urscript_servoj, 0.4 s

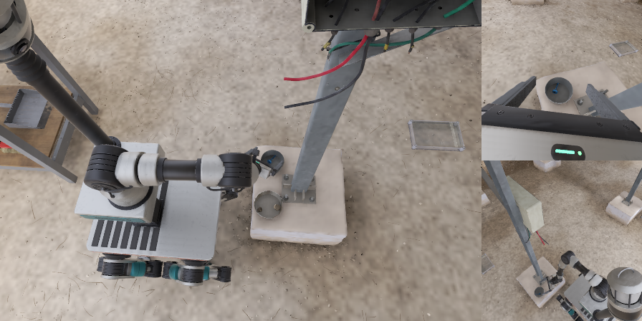R joints 0 84 18 101 137 36 -22, 477 303 192, 34 66 -67, 89 -46 0, 128. Torso joints 17. Camera 465 -306 1498, -8 41 -91, 100 8 -5
servoj([-0.0044, 1.4597, 0.3197, 1.7699, 2.3911, 0.6359, -0.3888])
rq_move(1)
set_torso([0.017])

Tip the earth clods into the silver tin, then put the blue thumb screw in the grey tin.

servoj([-0.0012, 1.4451, 0.3183, 1.7865, 2.3929, 0.6369, -0.3907])
